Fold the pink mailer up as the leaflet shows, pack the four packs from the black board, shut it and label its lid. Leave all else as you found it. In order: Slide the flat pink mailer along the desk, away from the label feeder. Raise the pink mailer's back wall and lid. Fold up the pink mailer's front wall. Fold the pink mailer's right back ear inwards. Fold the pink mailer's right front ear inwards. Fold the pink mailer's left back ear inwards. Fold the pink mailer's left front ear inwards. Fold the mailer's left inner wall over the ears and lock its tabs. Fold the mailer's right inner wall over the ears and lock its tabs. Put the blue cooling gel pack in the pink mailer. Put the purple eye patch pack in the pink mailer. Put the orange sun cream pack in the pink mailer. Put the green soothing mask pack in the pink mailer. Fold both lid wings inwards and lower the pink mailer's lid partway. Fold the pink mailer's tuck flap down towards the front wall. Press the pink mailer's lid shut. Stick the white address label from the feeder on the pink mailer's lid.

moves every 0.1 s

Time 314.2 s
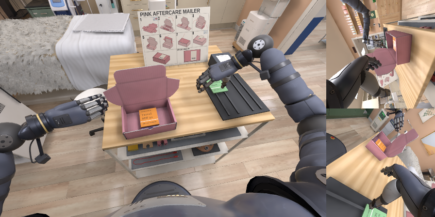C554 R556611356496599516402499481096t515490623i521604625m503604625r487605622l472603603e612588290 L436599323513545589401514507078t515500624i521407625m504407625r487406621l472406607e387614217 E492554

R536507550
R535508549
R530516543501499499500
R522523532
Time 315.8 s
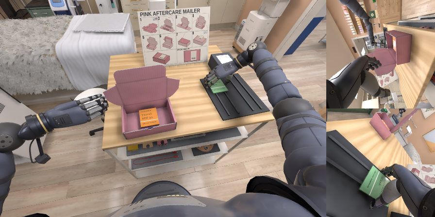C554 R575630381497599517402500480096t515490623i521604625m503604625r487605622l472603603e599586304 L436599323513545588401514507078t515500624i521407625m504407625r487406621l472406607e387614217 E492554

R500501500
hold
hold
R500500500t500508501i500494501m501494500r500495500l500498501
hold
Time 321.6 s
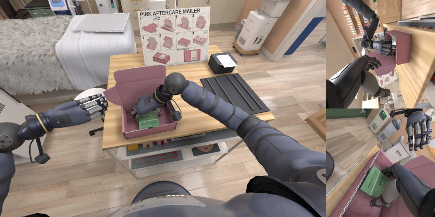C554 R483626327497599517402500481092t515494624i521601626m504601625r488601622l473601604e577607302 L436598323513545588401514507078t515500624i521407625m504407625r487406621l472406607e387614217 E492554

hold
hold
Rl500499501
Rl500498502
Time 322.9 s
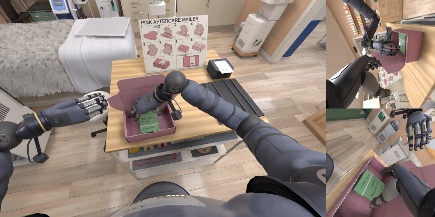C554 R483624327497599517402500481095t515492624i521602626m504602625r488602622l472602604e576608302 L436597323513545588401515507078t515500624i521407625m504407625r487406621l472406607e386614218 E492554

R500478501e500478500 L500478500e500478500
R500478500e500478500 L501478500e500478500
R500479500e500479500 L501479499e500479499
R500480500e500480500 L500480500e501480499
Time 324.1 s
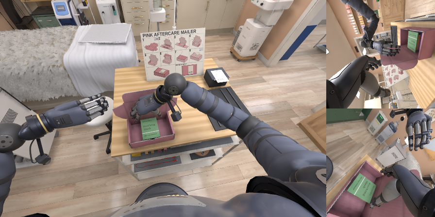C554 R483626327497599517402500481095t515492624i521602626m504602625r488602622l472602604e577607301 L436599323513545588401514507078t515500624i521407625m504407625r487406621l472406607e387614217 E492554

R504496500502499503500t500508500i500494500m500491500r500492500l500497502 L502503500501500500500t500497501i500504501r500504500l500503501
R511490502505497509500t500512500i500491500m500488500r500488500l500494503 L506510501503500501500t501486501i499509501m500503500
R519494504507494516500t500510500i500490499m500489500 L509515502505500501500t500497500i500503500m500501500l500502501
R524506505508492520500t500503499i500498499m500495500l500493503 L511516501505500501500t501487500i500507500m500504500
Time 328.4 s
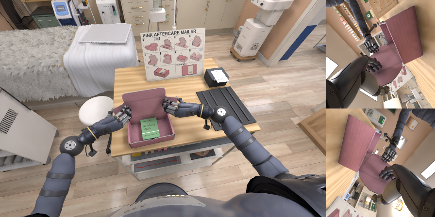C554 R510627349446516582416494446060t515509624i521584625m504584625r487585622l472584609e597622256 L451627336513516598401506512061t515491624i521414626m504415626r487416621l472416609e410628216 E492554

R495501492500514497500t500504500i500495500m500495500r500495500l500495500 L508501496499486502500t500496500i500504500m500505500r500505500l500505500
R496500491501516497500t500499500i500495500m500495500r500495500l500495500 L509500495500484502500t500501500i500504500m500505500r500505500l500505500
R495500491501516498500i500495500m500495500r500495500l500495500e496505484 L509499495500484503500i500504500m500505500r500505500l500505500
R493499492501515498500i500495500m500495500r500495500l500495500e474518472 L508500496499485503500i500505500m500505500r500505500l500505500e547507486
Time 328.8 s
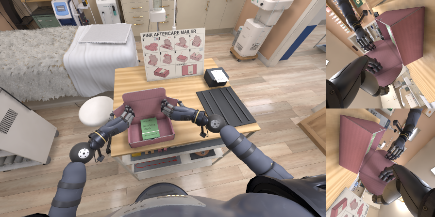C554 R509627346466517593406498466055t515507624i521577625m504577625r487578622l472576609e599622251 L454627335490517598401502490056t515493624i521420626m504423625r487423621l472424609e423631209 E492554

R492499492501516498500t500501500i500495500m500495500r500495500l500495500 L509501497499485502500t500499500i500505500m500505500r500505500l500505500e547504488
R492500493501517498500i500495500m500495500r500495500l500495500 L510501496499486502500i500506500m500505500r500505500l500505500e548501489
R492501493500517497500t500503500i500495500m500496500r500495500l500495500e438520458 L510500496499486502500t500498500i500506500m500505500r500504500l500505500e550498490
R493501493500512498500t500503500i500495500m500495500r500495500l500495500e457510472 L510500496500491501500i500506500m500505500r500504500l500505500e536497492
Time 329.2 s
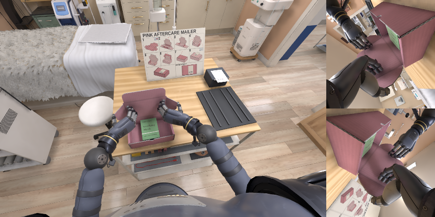C554 R507627344486516598401501486053t515503624i521571625m504571625r487572622l472571609e576632234 L456627333472517594404499472054t515496624i521426626m504428625r487429621l472429609e443632204 E492554

R494500493i500495500m500496500r500495500l500495500e480503485 L511500497500496501500i500506500m500505500r500504500l500505500e517497495
R493500493i500495500m500496500r500495500l500495500e493501493 L511500497i500506500m500505500r500504500l500505500e506498496
R492500493i500495500m500495500r500495500l500495500e496500496 L510500497i500506500m500505500r500504500l500505500e503499497
R492501493i500495500r500495500l500495500e497500497 L509500498i500506500m500505500r500504500l500505500e502499498
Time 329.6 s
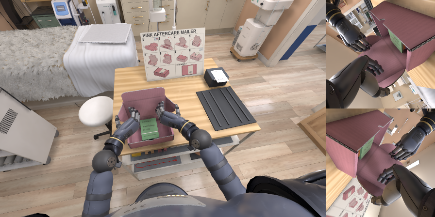C554 R504627341494516598400502493046t515503624i521564625m504565625r487565622l472563609e571633230 L460627331466517592406497466046t515496624i521435626m504435625r487434621l472437609e447631202 E492554

R492501495i500495500m500495500r500495500l500495500e498500499 L508500499i500506500m500505500r500504500l500505500e501500500
R493501496i500495500m500495500r500495500l500495500e498500500 L507501500i500507500m500505500r500504500l501505500
R494500497i500495500m500495500r500495500l500495500e500500502 L506501500i500507500m500505500r500504500l501505500e497500500
R498499499499496500500i500495500m500495500r500495500l500495500e517498512 L502499499500505499500i500507500m500505500r500504500l500505500e474502503
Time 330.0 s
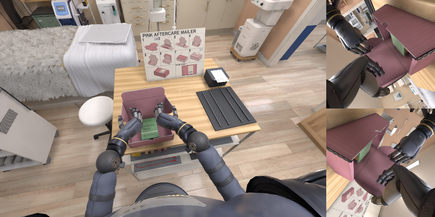C554 R501627339494516598400502493039t515504624i521558626m504559625r487558622l472557609e571633230 L463627331466517592406497466038t515496624i521443626m504442626r487439621l473443609e448631202 E492554

R502497501499490501500i500495500m500495500r500494500l500496500e538493526 L497496499500510498500i500507499m500505499r500504500l500504500e446503508
R505495502499487502500i500494500m500495500r500494500 L494495499500512498500m500506499r500504500e434499512
R506495502500487502500m500495500 L493495500501512498500t500490500m500501500r500508500l500504500e436494513
R505496501500492501500t499514500i500497498m500499499r500496500l500497500 L495496500501509498500t500481499i500505498m500501499r500509500
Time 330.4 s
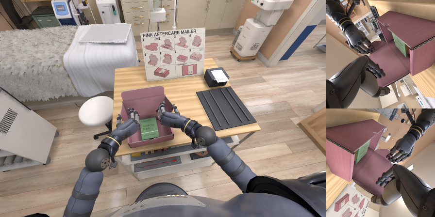C554 R503625339477517596403500477032t516505624i521552626m504553625r487552622l472553609e590627242 L462625330481517597402500481029t516493624i521450625m504448625r487445622l472448609e424630206 E492554

R503498500500497501500t500523498i500494496m500499498 Lt500474497i499509496m500502498
R500499499t501530496i499492495m500497497 Lt501476496i499510496m500504498
Lt501478496i499507497m500505499r500502500l500501500
Rt501519496i499492498m500493499r500498500l500498500 Lt500484496i499507497m500508499
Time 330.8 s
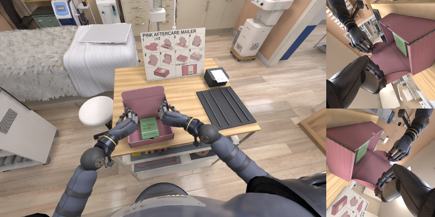C554 R503625339475517595403499474005t516527623i520544621m504550623r487549622l472551609e594625245 L461625331485517597401501485003t517472622i520458622m504450623r487452621l472450609e418629208 E492554

Ri499492498m500493500 Li499508496m500508499
Rt500514497i500490497m501493500 Lt500485496i498510496
Rt501516495m501495499 Lt500483495
Rt501518495 Lt500482495
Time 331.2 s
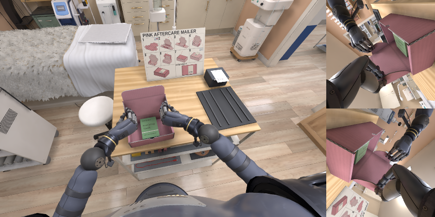C554 R503625339475517595403499474000t516529623i519542623m505544623r487547622l472549609e594626245 L461625331485517597401501485000t517471623i522458623m504457623r487453622l472451609e418629208 E492554

Rt501519494i501492496m500498499 Lt501481494
hold
hold
Rt501519494
hold
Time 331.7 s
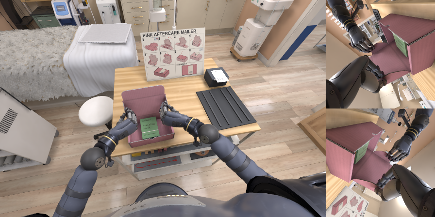C554 R503625339475517595403499475000t516530623i520543623m505544624r487547622l472549609e593626245 L461625331485517597401501485000t517470623i521457623m504457623r487453622l472451609e418629208 E492554

R498500499 L501500500
R496500499 L502500500
hold
Li498510495
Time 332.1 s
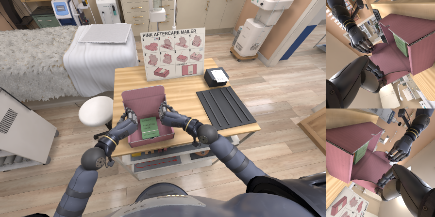C554 R502625339475517595403499475000t516530623i520543623m505544624r487547622l472549609e592626244 L462625331485517597401501484000t517470623i521457623m504457623r487453622l472451609e419630208 E492554

hold
hold
R501503495 L502503495
R502507489501500500500t501518494i499489494 L503507489501500500500
R503510486 L503509486501500501500
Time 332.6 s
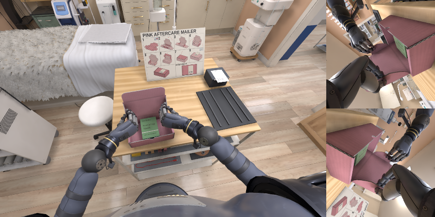C554 R503626337475516595403499475000t516530623i520543623m505544624r487547622l472549609e593626242 L462626328485517597401501484000t516470623i520457623m504457623r487453622l472451609e419629205 E492554

R503510487501500500500 L503510487501500501500
R502511489501500500500 L503510489501500500500
R502512490501499500500 L503511490501500500500
R502513490 L503513490
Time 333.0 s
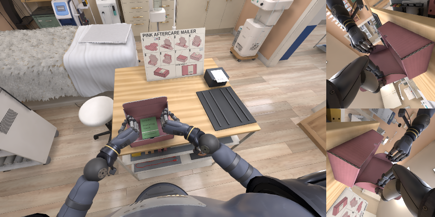C554 R504629332475514596403499474000t515531623i521543623m505544624r487547622l472549609e597623239 L463629324484514598401501484000t515470623i520457623m504457623r487453622l472451609e417626201 E492554

R502514490501500500500 L503513490501500500500
R502515491t504518494 L503514491
R501515492 L502515492501500501500
R501515493500500500500 L502515492
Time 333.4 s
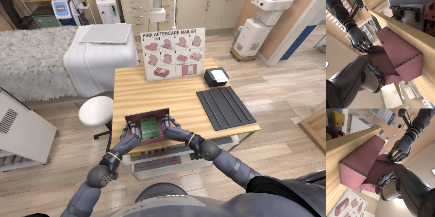C554 R505634329475512596403499475000t515531623i521544623m505544624r487547622l472549609e600621237 L464634320484512598401501484000t515470623i520457623m504457623r487453622l472451609e415624197 E492554

R501516494501500500500 L502515494500501500500t504482495i499511494
R501517494 L502516495500501500500
R501516496501499500500 L501515496501500500500
R500511498 L501510498
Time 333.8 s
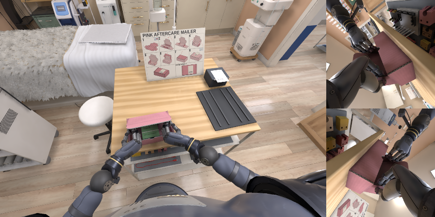C554 R505640326475510596403499474000t516531623i521544623m505544623r487547622l472549609e603620238 L465640317484510598401501484000t515470623i520456623m504457623r487453622l472451609e412623197 E492554

hold
hold
Rt505517494i497487493m500498499 L500501500i498513493
Lt503488497i499510495m500501500
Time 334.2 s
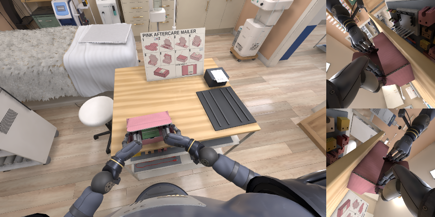C554 R505641325474509596403499474000t516531623i521544623m504543623r487547622l472549609e603619239 L465641317484510598401501484000t516470623i521456623m504457623r487453622l472451609e411623197 E492554

Lt501496499i499503499
Lt500501500i500499500m500499500r500499500l500499500
Lt500502500i500497501m500498500r500497500l500497500
Lt500502500i500495501m500496500r500496500l500496500
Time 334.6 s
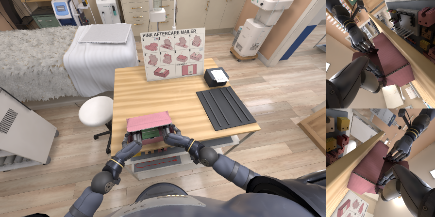C554 R505641325474509596403499474000t516531623i521544623m504544623r487547622l472549609e603619239 L465641317484510598401501484001t515472624i520457623m504456623r487453621l472450609e411623197 E492554

Lt500502499i500497499m500495500r500495500l500495500
Lt500510500i501481501m499479501r500481500l500481500
Lt500512500i501479502m500481501r500481501l500484500
Lt500511501i500484502r500487500
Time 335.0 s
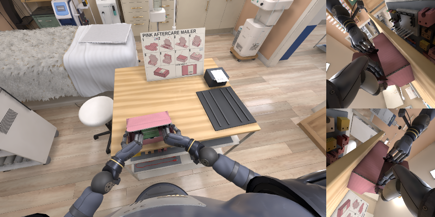C554 R505641325474509596403499474000t516531623i521544623m504544624r487547622l472549609e603619239 L465641317484510598401501484021t515480624i521446624m503442624r487439622l472437610e411623197 E492554

Lt500503501i500489501m501492501r500494500l501494500
Rt505517495i497486493m500499500 Lt500496500m500495501
Lt500492500
Lt500491500
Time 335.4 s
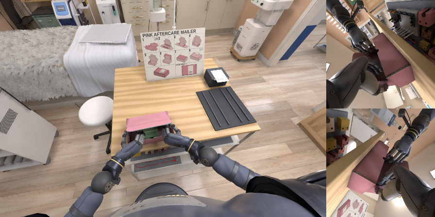C554 R505641325474509596403499474000t516530623i521543623m504544624r487547622l472549609e603619239 L465641317484510598401501484037t515483624i521430625m504431625r487429622l473428610e411623197 E492554

Lt500494500m500499500
Lt500495500
Lt500496500
Lt500496500
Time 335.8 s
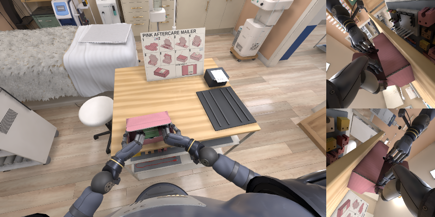C554 R505641325474509596403499474000t516530623i521543623m504544624r487547622l472549609e603619239 L465641317484510598401501484034t515479625i521430625m504430625r487429622l473428610e411623197 E492554

Lt500496499
L499499493499502500500t500504499i500492500m500492500r500492500l500492500
Rt506518494 L496495479497507499500t500515499i500484500m500484500r500487500l500483500
L490491468495511497500t500518500i500485500m500485500r500487500l500487500
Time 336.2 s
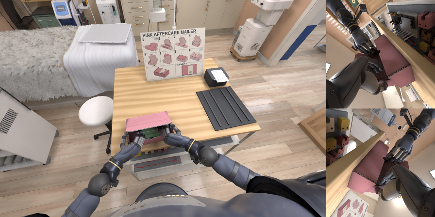C554 R505641325474509596403499474000t516530623i521543623m504544624r487547622l472549609e603619238 L464640313489512599401501489047t515483624i521422626m504421625r487422622l472418610e405619195 E492554

L481489468494513495500t500512500i500491500r500490500l501495499
L473490476494515495500t500504500l500498499
L465490492493515494500e424429548
L459490504492514494500t500499500e441428551
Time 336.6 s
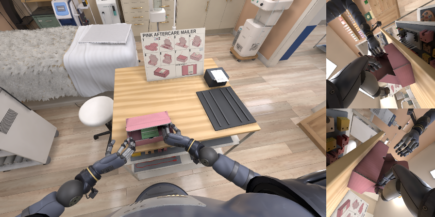C554 R505641325474509596403499474000t516530623i521543623m504544624r487547622l472549609e603619239 L455636303511522597401508509067t515495624i521413626m504413625r487412622l473414610e374594207 E492554

L460488510489511493500
L467483516482504491500
Rt507517495i498486493m500498499 L477478521476497490500
L490477523475490490500
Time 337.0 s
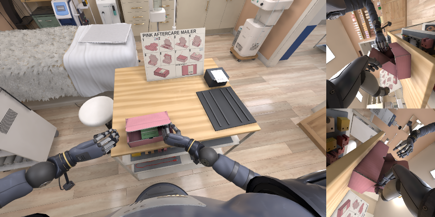C554 R505641325474509596403499474000t516530623i521543623m504544624r487547622l472549609e603619239 L441630309522543588404523513066t515494624i521413626m504413625r487412622l473414610e361570222 E492554

L500477523475485491500
R500501500 L505479522475484492500
L506479522475484493500
L505479523475484493500
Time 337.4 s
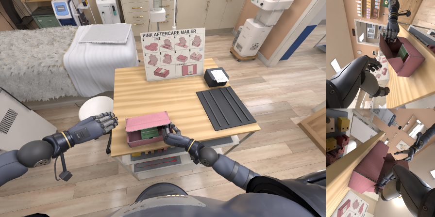C554 R505641325474510596403499474000t516530623i520542623m504544624r487547622l472549609e603619239 L442622318510571570408533480066t515494624i521413626m504413625r487412622l473414610e362572225 E492554

L505479522476484493500
L507480522476483493500
L510482521477482493500
L515484519478481494500e521533549
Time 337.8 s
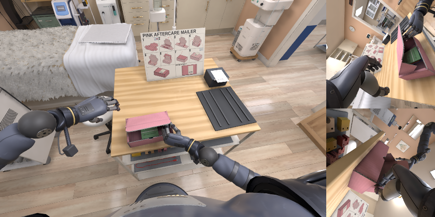C554 R505641325474510596403500474000t516530623i520542623m504544624r487547622l472549609e603619238 L445614326505591542420529447066t515494624i521413626m504413625r487412622l473414610e367588238 E492554

L521487516479479495500
L531491512482476496500
L540494507485474497500
L547496504488473498500
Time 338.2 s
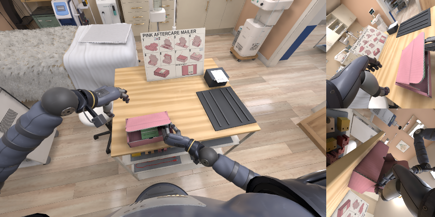C554 R505641325474510596403500474000t516530623i520542623m504544624r487547622l472549609e603619238 L458610330501599516446514417066t515494624i521413626m504413625r487412622l473414610e383601263 E492554

L550498502489472499500
L551499501490471499500
L551499501490471500500
L550500501490473500500e561489545
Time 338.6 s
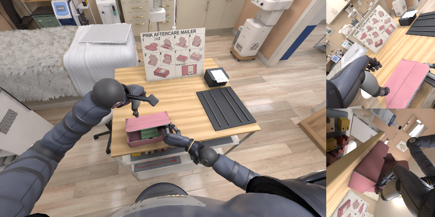C554 R505641325474510596403499474000t516530623i520542623m504544624r487547622l472549609e603619238 L476609330500600503480503402066t515494624i521413626m504413625r487412622l473414610e412607285 E492554

L547501500491476500500e537463546
L539507500493482500500e524461536
L532512499496488499500e522476521
L526516498498494499500e517489511
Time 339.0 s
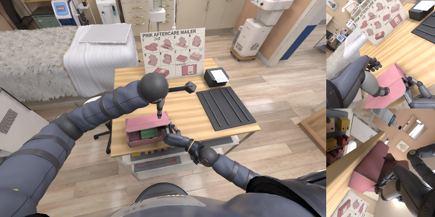C554 R505641325474510596403499474000t516530623i520542623m504544624r487547622l472549609e603619238 L495611329500600491511491401066t515494624i521413626m504413625r487412622l473414610e426594300 E492554

L519515498e510492507
L510509499e504496503
hold
hold
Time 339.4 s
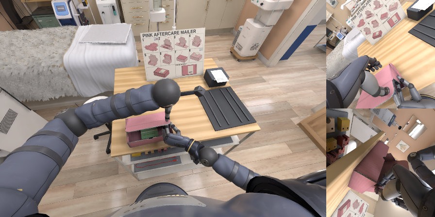C554 R505641325474510596403499474000t516530623i520542623m504544624r487547622l472549609e603619238 L502616328501599490514490402066t515494624i521413626m504413625r487412622l473414610e429592301 E492554

Rt507517495i499487493m501497498
Rt504508498i499494497m500499499
Rt500499500i500501500m500501500
Rt500498500m500502500r500502500l500502500
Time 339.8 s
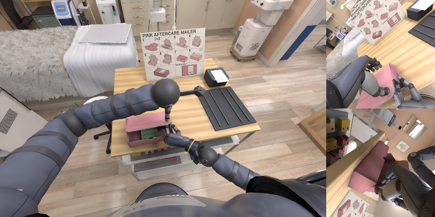C554 R505642325474510596403500474000t516530624i518543623m504544624r487547622l472549609e603619238 L502616328501599490514490402066t515494624i521413626m504413625r487412622l473414610e429592301 E492554

Rt500498500i501502501m500503500r500504500l500504500
Rt500497500i500503501m499504500r500505500l499505500
Rt500493500i500516503m499514501r500509500l500513500
Rt500488500i501522501m500519501r500518501l499517500
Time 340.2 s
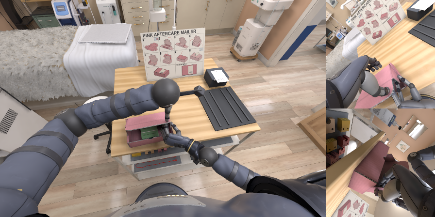C554 R505642325474510596403499474010t516525624i520549625m503551624r487553622l472556609e603619238 L502616328502599490514490402066t515494624i521413626m504413625r487412622l473414610e429592301 E492554

Rt500493500i501519501m501515500r500515500l500513500
Rt499499501i501513500m501512501r501508499l500510500
Rt499504501r500505499
Rt500506500
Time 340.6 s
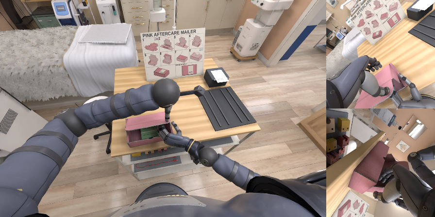C554 R505642325474510596403499474035t515519625i521569626m504569625r488568621l472571610e603619239 L502616328501599490514490402066t515494624i521413626m504413625r487412622l473414610e429592301 E492554

Rt500504500m500501500
hold
hold
R507497488499496500500 Lt500500501
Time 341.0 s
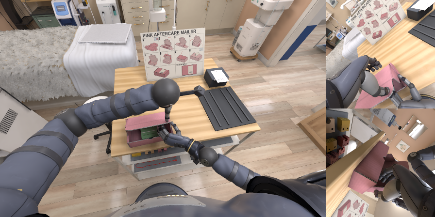C554 R505642325474510596404499473032t515523625i521570626m504570625r487571621l472572609e603619239 L502616328502599490514490402066t515494624i521413626m504413625r487412622l473414610e429592301 E492554

R514494475498492500500
R518492469497490501500
R517492472497490501500
R510495483
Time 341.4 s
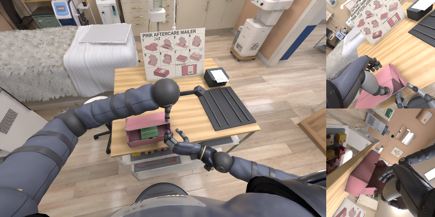C554 R511639314462513591408497462032t515523625i521570626m504570625r487571621l472572609e618605244 L502616328501599490514490402065t514493625i521413626m504413625r487412622l473414610e429592302 E492554

R503499495500498500500 Lt501501499
R499500500
Lt501501499
hold
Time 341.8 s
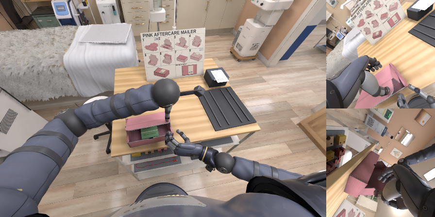C554 R512639312460513591408497460032t515523625i521570626m504570625r487571621l472572609e620603245 L502616328501599490514490402065t515493624i521413626m504413625r487412622l473414610e429592301 E492554

Lt500501500
R506499504497497501500
R517499511492492501500 Le498497502
R527500517488488501500e522448552 Lt500502500
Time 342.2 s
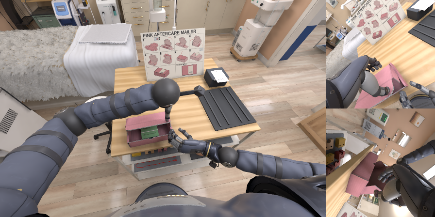C554 R516638315453519586412493454032t515523625i521570626m504570625r487571621l472572609e624596254 L502615329502599490514490402066t516494624i521413626m504413625r487412622l473414610e429591302 E492554

R532500520485488501500e516449543 Le497494502
R530499521481490502500 L499500501t499501500
R526498520477492503500 Le496492503
R519497518473497505500
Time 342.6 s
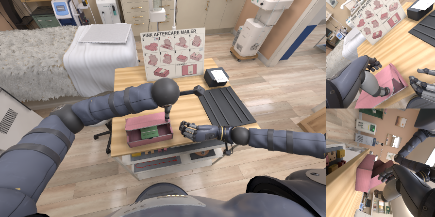C554 R527639321442537572419478446032t515523625i521570626m504570625r487571621l472572609e629577268 L502616329501599490514490402066t515494624i521413626m504413625r487412622l473414610e427589303 E492554

R512497518471502505500 Le496490504
R506498517470506505500 L500500500t500500501
R504497516471508505500 Le496491503
R502497514471508505500 L499499500t500499500e496490503
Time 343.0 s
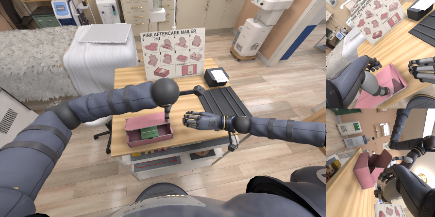C554 R531639329442562553419449471032t515523625i521570626m504570625r487571621l472572609e628574272 L502616329501599490514490402066t515494625i521413626m504413625r487412622l473414610e426585304 E492554

R501497514471509505500 Le496490503
R500498514470510505500 L499500500e497492503
R500499514470510505500 Le497491503
R499499513471509505500
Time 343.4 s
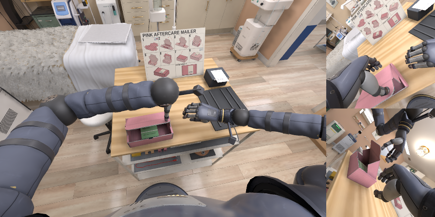C554 R531638333442574533422438503032t515523625i521570626m504570625r487571621l472572609e627572277 L502615329501599490514490402065t515493624i521413626m504413625r487412622l473413610e425581306 E492554

R498500512472509506500 L499499500e497492502
R497501510472510507500 Le496489503
R496502509471510508500 L499499500500501500500
R495503508472509508500 Le497489503
